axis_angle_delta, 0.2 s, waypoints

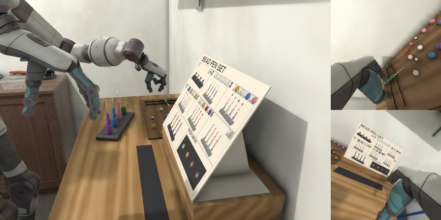R 489 -349 289, 0 0 -100, 100 0 0, 119, tips 21 -14 152, 30 130 154, 6 130 155. L 650 423 103, -11 33 -94, -95 -31 0, 14, tips 22 -34 153, 23 -82 155, 9 -54 93. Base. Camera 720 -845 482, -1 93 -37, 100 1 -1

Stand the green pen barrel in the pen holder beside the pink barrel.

right position: 0.0 0.0 0.0; rotation: 0.98 0.08 0.18 0.1; thumb: 0.0 0.0 0.0; index: 0.0 0.0 0.0
left position: 3.9 2.9 -1.8; rotation: 0.90 0.23 -0.38 10.6; thumb: 0.0 0.0 0.0; index: 0.0 0.0 0.0; middle: 0.0 0.0 0.0
base: 0.0 0.0 0.0
